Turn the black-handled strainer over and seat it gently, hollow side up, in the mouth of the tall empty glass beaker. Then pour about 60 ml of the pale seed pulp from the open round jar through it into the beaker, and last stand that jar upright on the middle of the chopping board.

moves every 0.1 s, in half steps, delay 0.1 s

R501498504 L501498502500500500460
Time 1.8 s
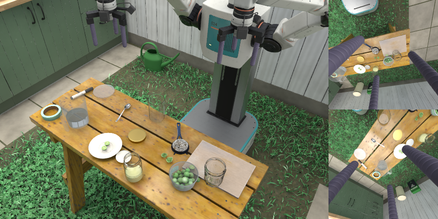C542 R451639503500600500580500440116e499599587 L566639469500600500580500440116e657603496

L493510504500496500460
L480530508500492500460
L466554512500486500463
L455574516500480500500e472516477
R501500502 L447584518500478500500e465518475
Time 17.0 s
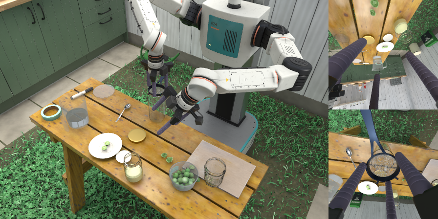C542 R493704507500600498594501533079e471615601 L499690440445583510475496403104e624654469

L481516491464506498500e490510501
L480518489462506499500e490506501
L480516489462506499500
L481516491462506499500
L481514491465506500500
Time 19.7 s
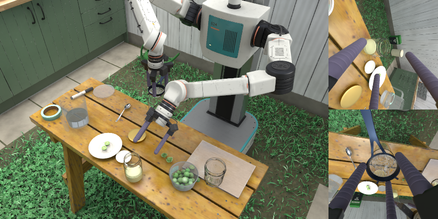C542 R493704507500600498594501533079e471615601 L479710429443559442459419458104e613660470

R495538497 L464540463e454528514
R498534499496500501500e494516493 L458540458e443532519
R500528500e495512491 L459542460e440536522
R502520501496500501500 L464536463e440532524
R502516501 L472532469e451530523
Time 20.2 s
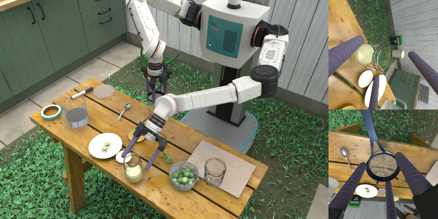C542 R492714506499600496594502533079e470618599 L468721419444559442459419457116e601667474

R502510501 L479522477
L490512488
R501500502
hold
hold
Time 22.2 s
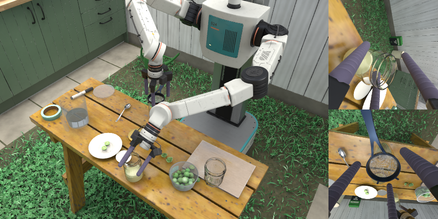C542 R492716506499600495594503533105e469619599 L464726414444559442459419458086e594671478

hold
hold
hold
R502498501
hold
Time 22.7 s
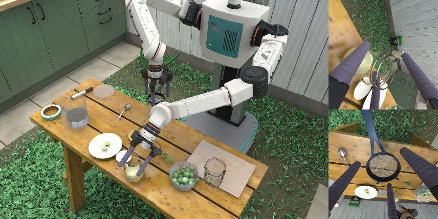C542 R492716506499600495594503533105e469619599 L464726414444559442459419458086e594671478

hold
hold
hold
hold
hold
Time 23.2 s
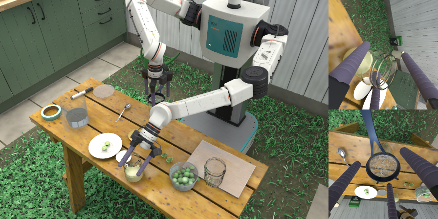C542 R492716506499600495594503533105e469619599 L464726414444559442459419458086e594671478

hold
hold
hold
hold
hold
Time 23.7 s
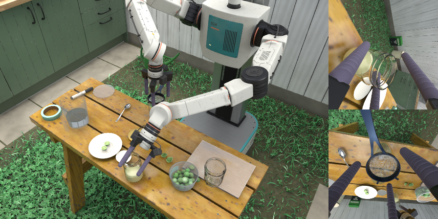C542 R492716506499600495594503533105e469619599 L464726414444559442459419458086e594671478

hold
hold
hold
hold
hold
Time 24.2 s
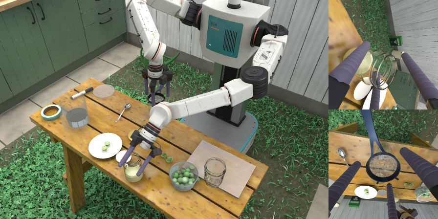C542 R492716506499600495594503533105e469619599 L464726414444559442459419458086e594671478

hold
hold
hold
hold
hold
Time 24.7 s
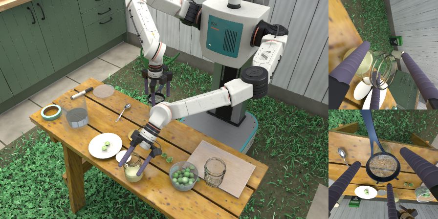C542 R492716506499600495594503533105e469619599 L464726414444559442459419458086e594671478

hold
hold
hold
hold
hold
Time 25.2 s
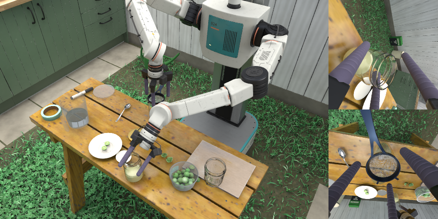C542 R492716506499600495594503533105e469619599 L464726414444559442459419458086e594671478

hold
hold
hold
hold
hold
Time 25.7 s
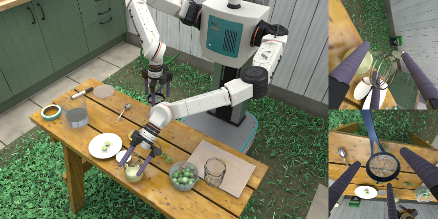C542 R492716506499600495594503533105e469619599 L464726414444559442459419458086e594671478

hold
hold
hold
hold
hold
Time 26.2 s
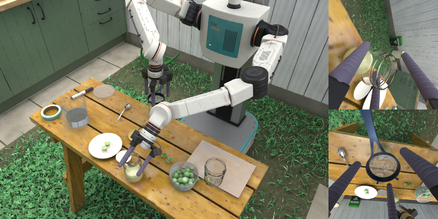C542 R492716506499600495594503533105e469619599 L464726414444559442459419458086e594671478

hold
hold
hold
hold
hold
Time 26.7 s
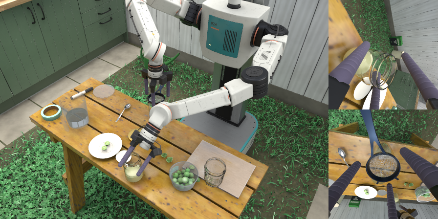C542 R492716506499600495594503533105e469619599 L464726414444559442459419458086e594671478

hold
hold
hold
hold
hold
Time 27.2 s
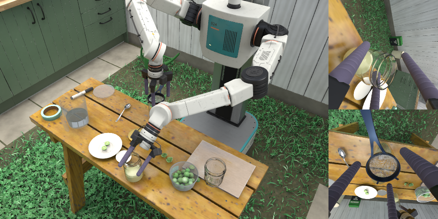C542 R492716506499600495594503533105e469619599 L464726414444559442459419458086e594671478

hold
hold
hold
hold
hold
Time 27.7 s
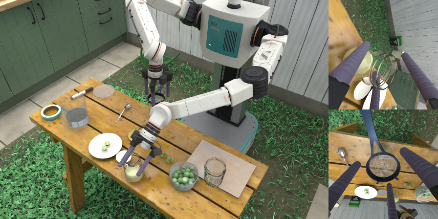C542 R492716506499600495594503533105e469619599 L464726414444559442459419458086e594671478

hold
hold
hold
hold
hold
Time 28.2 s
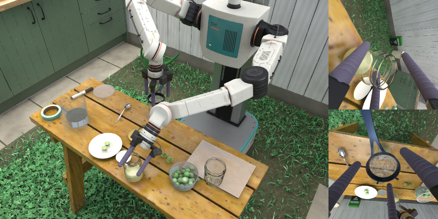C542 R492716506499600495594503533105e469619599 L464726414444559442459419458086e594671478

hold
hold
hold
hold
hold
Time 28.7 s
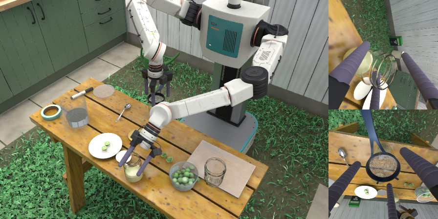C542 R492716506499600495594503533105e469619599 L464726414444559442459419458086e594671478

hold
R503474503 L503474503497500497500
R501450504 L505448509492502494500
R498426507e505490503 L512426526486504489500e509466495
R489416512e509474522 L522422546483506484500e517460493
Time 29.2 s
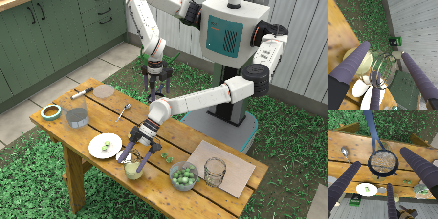C542 R492709506499600495594503533105e470617601 L464719415445558440456419462086e594667477

R457436523 L528432567478506482500e519458492
R427462535502500499500 L534446579478506482500e521458494
R410480540504500499500 L534456586478506482500e518460497
R407484538504500499500 L535456588477506480500e511460501
R410484540 L537456589477506480500e504462505
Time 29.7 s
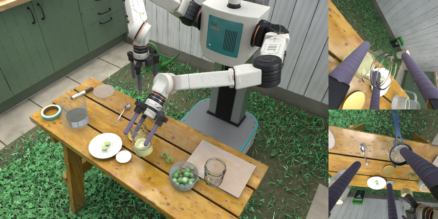C542 R475697513500600496594501534105e468614612 L472704435450553432441421482086e601655475

R410484540502500501500 L537456589478506482500e500460508
R409484538504502501500 L537456589478504482500e495458512
R411484537 L537456589477504480500e490456516
R421486534502500501500 L537460589477506480500e486462517
R433488528502500501500 L538464591477506480500e483462520
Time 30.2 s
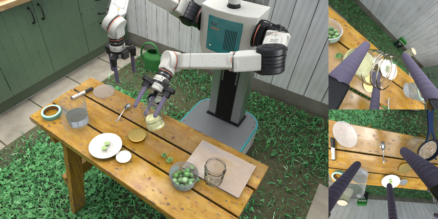C542 R452693523501600498594500533105e464616621 L481693457454547424428430500086e603643477

R452488521502500501500 L538474593475506480500e475460526
R467492514 L538486591475506480500e467464531
R484494509 L535498581478504482500e463472530
L530506570481504485500e462480528
R502498499 L523512554486502488500e468488524
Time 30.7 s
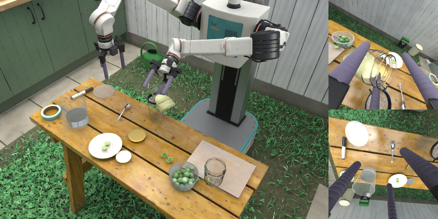C542 R439691528501600499594499533105e463617624 L491688483457536417417447520086e597632484

L518512538491502490500e475494520
L510504520
R502496501 L506498507498500499500
hold
L502498501
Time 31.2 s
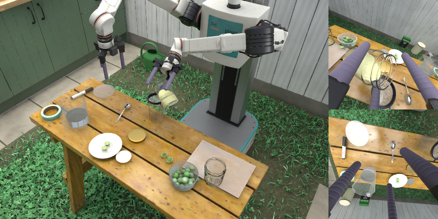C542 R439691528501600500594500533105e464617624 L494690490458534416415453524086e592630488

hold
hold
R504496501
hold
R504496499
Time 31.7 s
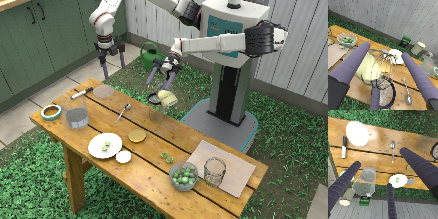C542 R439691528501600500594500533105e464617624 L494690490458534416415453524086e592630488

hold
R504498501
hold
hold
hold
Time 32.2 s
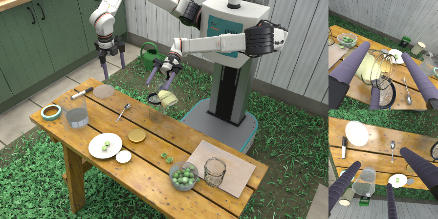C542 R439691528501600500594500533105e464617624 L494690490458534416415453524086e592630488

hold
hold
hold
hold
hold
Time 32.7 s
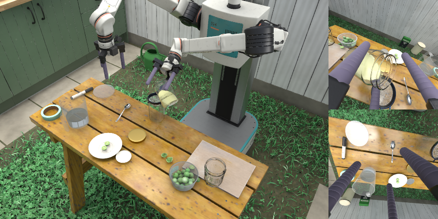C542 R439691528501600500594500533105e464617624 L494690490458534416415453524086e592630488

hold
hold
hold
hold
L501500502494500495500
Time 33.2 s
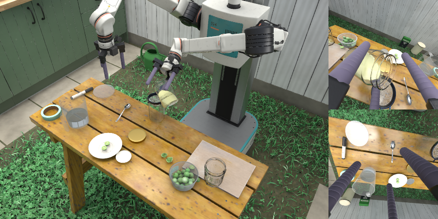C542 R439691528501600500594500533105e464617624 L494690490458534416415453524086e592630488

L499502502489498491500
L496506507481498487500
L495510510474500485500e456506528
L498510509474500485500e461508524
L502504506479500487500e471506521
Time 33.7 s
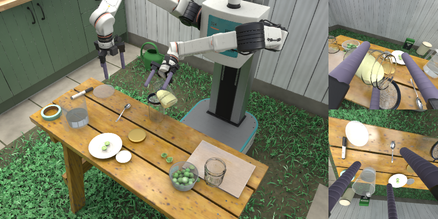C542 R439691528501600499594500533105e464617624 L492693491462524411410467530086e585629493

L501500504484500488500
L501500504484500490500
L501498504488500493500
L503498503489500493500
L504498501489500493500
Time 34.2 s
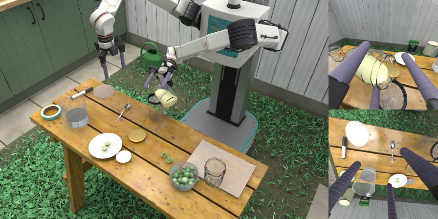C542 R439691528501600500594500533105e464617624 L492694492463515408408479533086e579629498

L504498501489500493500
L502498501489500493500e489508505
L502498501489500493500
L502496501489500493500
L502494501490500495500
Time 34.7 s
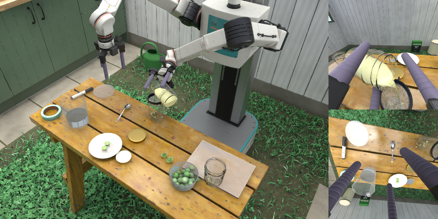C542 R439691528501600500594500533105e464617624 L492694492464509407407489535086e576629501

L502496501493500496500
hold
hold
hold
hold
